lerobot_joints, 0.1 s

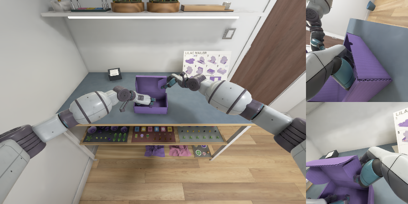R joints 79 44 -65 91 67 -30 61, 848 -72 963, 6 77 -63, 100 -5 3, 8, tips 22 46 152, 30 74 153, 6 74 153. L joints 73 40 -66 93 75 -37 -66, 792 53 844, 59 -10 -80, 8 99 -7, 55, tips 21 -20 153, 30 -96 155, 5 -96 155. Torso joints 482. Base. Head 0 45. Camera 191 0 1449, 71 0 -70, 0 -100 0
{"right_j1.pos": 78.5, "right_j2.pos": 43.8, "right_j3.pos": -64.9, "right_j4.pos": 90.9, "right_j5.pos": 67.4, "right_j6.pos": -29.8, "right_j7.pos": 61.2, "right_grip.pos": 7, "right_thumb_x.pos": 21.7, "right_thumb_y.pos": 45.8, "right_thumb_z.pos": 151.7, "right_index_x.pos": 30.2, "right_index_y.pos": 74.3, "right_index_z.pos": 153.1, "right_middle_x.pos": 6.3, "right_middle_y.pos": 74.4, "right_middle_z.pos": 153.4, "left_j1.pos": 73.4, "left_j2.pos": 39.7, "left_j3.pos": -65.6, "left_j4.pos": 93.1, "left_j5.pos": 75.4, "left_j6.pos": -37.1, "left_j7.pos": -66.3, "left_grip.pos": 47, "left_thumb_x.pos": 20.5, "left_thumb_y.pos": -20.3, "left_thumb_z.pos": 153.4, "left_index_x.pos": 29.7, "left_index_y.pos": -96.1, "left_index_z.pos": 154.6, "left_middle_x.pos": 5.4, "left_middle_y.pos": -96.3, "left_middle_z.pos": 154.5, "t1.pos": 482.1, "forward.pos": 0.0, "left.pos": 0.0, "turn_left.pos": 0.0, "pan.pos": 0.1, "tilt.pos": 44.9}

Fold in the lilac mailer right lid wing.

{"right_j1.pos": 79.2, "right_j2.pos": 44.1, "right_j3.pos": -65.3, "right_j4.pos": 90.9, "right_j5.pos": 67.3, "right_j6.pos": -30.2, "right_j7.pos": 61.1, "right_grip.pos": 6, "right_thumb_x.pos": 21.7, "right_thumb_y.pos": 45.4, "right_thumb_z.pos": 151.7, "right_index_x.pos": 30.2, "right_index_y.pos": 75.1, "right_index_z.pos": 152.8, "right_middle_x.pos": 6.3, "right_middle_y.pos": 76.1, "right_middle_z.pos": 152.8, "left_j1.pos": 73.0, "left_j2.pos": 38.8, "left_j3.pos": -66.3, "left_j4.pos": 91.2, "left_j5.pos": 75.6, "left_j6.pos": -37.3, "left_j7.pos": -66.9, "left_grip.pos": 50, "left_thumb_x.pos": 32.8, "left_thumb_y.pos": -19.0, "left_thumb_z.pos": 154.0, "left_index_x.pos": 33.0, "left_index_y.pos": -102.0, "left_index_z.pos": 155.6, "left_middle_x.pos": 5.5, "left_middle_y.pos": -96.3, "left_middle_z.pos": 154.5, "t1.pos": 480.2, "forward.pos": 0.0, "left.pos": 0.0, "turn_left.pos": 0.0, "pan.pos": 0.0, "tilt.pos": 44.9}
